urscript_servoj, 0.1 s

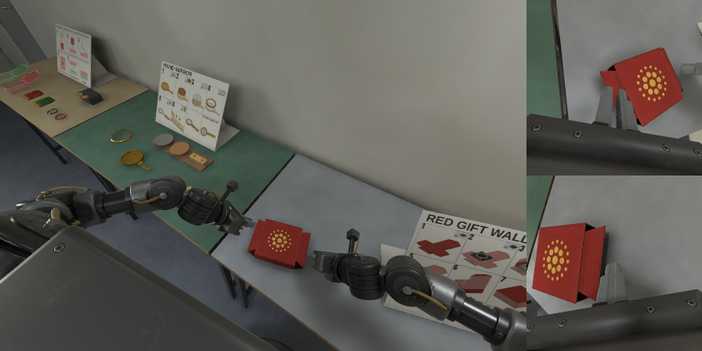R joints 49 22 -91 103 -27 -44 -73, 454 22 38, 37 51 -78, 46 -83 -32, 0. L joints 14 55 -40 122 -42 -34 -95, 436 246 82, 47 -42 -77, -45 -87 20, 7. Torso joints 833. Base. Camera 120 36 727, 59 30 -75, 46 -89 0
servoj([0.8603, 0.3913, -1.5898, 1.8031, -0.4790, -0.7754, -1.2658]) # right
rq_move(255) # right
servoj([0.2524, 0.9554, -0.7039, 2.1263, -0.7353, -0.6000, -1.6612]) # left
rq_move(238) # left
set_torso([0.833])
set_base([0.000, 0.000, 0.0000])

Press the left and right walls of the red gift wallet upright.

servoj([0.8454, 0.3869, -1.5574, 1.7654, -0.4934, -0.7284, -1.1958]) # right
servoj([0.1649, 0.9587, -0.6772, 2.1215, -0.6388, -0.6193, -1.5799]) # left
rq_move(254) # left
set_base([0.000, 0.000, 0.0001])
